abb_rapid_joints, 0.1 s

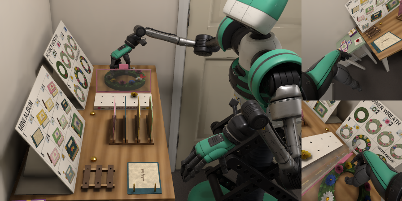R joints 27 54 -2 91 68 -69 -12, 558 -409 74, 1 10 -100, 97 26 4, 35, tips 15 13 124, 14 82 126, 6 44 74, -10 40 66, -21 39 59. L joints 3 43 53 126 63 -107 -4, 361 472 206, 0 0 -100, -100 0 0, 96, tips 15 12 123, 21 -106 124, 4 -106 125, -13 -107 122, -28 -104 102. Torso joints 209. Base. Camera 629 1263 924, -12 -85 -52, -99 12 3
T_ROB_R: MoveAbsJ [26.9,54.0,-2.0,91.2,67.6,-68.9,-11.7], vmax, fine, tool0;
T_ROB_R: g_MoveTo 34.7;
T_ROB_R: Set_thumb [14.6,13.3,124.2];
T_ROB_R: Set_index [14.3,82.2,125.7];
T_ROB_R: Set_middle [6.3,43.7,73.8];
T_ROB_R: Set_ring [-9.5,39.8,66.2];
T_ROB_R: Set_little [-21.0,39.3,59.2];
T_ROB_L: MoveAbsJ [2.9,43.3,52.8,125.7,62.6,-106.7,-4.3], vmax, fine, tool0;
T_ROB_L: g_MoveTo 96.0;
T_ROB_L: Set_thumb [15.0,12.0,123.1];
T_ROB_L: Set_index [21.1,-105.6,124.2];
T_ROB_L: Set_middle [4.0,-106.2,125.3];
T_ROB_L: Set_ring [-12.6,-106.9,121.5];
T_ROB_L: Set_little [-28.2,-104.4,102.2];
Set_torso [208.7];
Set_base [0.0,0.0,0.0];

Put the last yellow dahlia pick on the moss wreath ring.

T_ROB_R: MoveAbsJ [30.3,56.2,-1.6,95.5,67.9,-73.9,-6.6], vmax, fine, tool0;
T_ROB_R: g_MoveTo 35.4;
T_ROB_R: Set_thumb [14.7,12.4,124.2];
T_ROB_R: Set_index [15.3,81.2,125.7];
T_ROB_R: Set_middle [6.3,44.4,73.1];
T_ROB_R: Set_ring [-9.6,39.9,65.5];
T_ROB_R: Set_little [-20.7,39.3,59.2];
Set_base [0.0,0.1,0.0];
